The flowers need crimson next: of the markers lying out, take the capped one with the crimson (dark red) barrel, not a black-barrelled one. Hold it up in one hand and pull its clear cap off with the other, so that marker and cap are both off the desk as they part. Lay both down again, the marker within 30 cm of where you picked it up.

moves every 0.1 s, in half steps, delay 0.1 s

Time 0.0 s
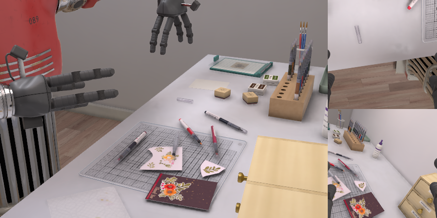C523 R467570436585507552550457424126t518426647i518574647m482574647r482426647e361620431 L506584569500600500442500419126t518574647i518426647m482426647r482574647e484545645

R498498501 L498498501
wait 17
R501496502 L500498500
R501496504496500501500t500504500i500496500m500496500r500504500 L501498498499502498500t500496500i500504500m500504500r500496500
R501496510492498500500t500507500i500493500m500493500r500507500 L502500493499506498500t500493500i500507500m500507500r500492500
R503496518484496502500t500510500i500491500m500491500r500509500 L505506486497510497500t500490500i500510500m500510500r500490500
R505496526476494504500t500510500i500490500m500490500r500510500 L508510477496514493500t500490500i500510500m500510500r500490500
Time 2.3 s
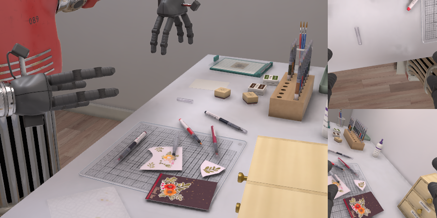C523 R467569437585509552550455426123t518430647i518569647m482569647r482431647e362619431 L506584569501600500440500420124t518570647i518430647m482430647r482569647e484545645

R506496529471494506500t500508500i500490500m500490500r500510500 L511510472495518491500t500491500i500510500m500510500r500490500
R506496531471492506500t500506500i500489500m500489500r500511500 L511510470495518491500t500494500i500510500m500510500r500490500
R507494535469492506500t500505500i500489500m500489500r500511500 L511512470496520493500t500495500i500511500m500511500r500489500
R507494535469492506500t500506500i500489500m500489500r500511500 L511514470495520491500t500494500i500511500m500511500r500489500
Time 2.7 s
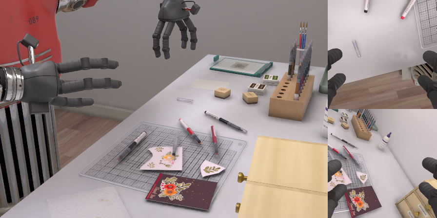C523 R469569443582522553555444438099t518442647i518557647m482557647r482443647e365615424 L509586563506600497431502427099t518558647i518443647m482443647r482557647e486542643

R507496535469492506500t500507500i500489498m500489498r500511498 L513514470494520491500t500493500i500511498m500511498r500489498
R507496535468492504500t500507500i500489493m500489493r500511493 L513514470494520491500t500493500i500511493m500511493r500489493
R509494535468492504500t500508500i500489489m500489489r500511489 L513514470495518491500t500492500i500511489m500511489r500489489
R509496535471492506500t500508496i500490486m500490486r500510486 L513514470495518491500t500492496i500510486m500510486r500490486
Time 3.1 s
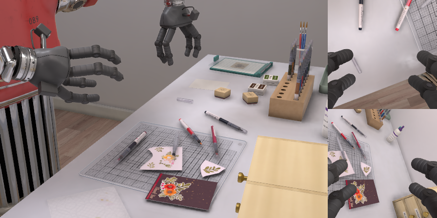C523 R470570451578538550561434456076t518450647i518542644m482542644r482458644e371609418 L512590556511599492421504438076t518550647i518458644m482458644r482542644e489539641

R507496535469492506500t500509493i500491490m500491490r500509490 L512514468494520491500t500491493i500510490m500510490r500490490
R507496535469492506500t500509490i500491495m500491495r500509495 L512514468494520491500t500491490i500510495m500510495r500490495
R509496535468492504500t500509488i500490499m500490499r500510499 L513516470495520491500t500491488i500510499m500510499r500490499
R510498537468492504500t500509491i500495500m500495500r500505500e554470494 L512518468495520491500t500491491i500505500m500505500r500495500
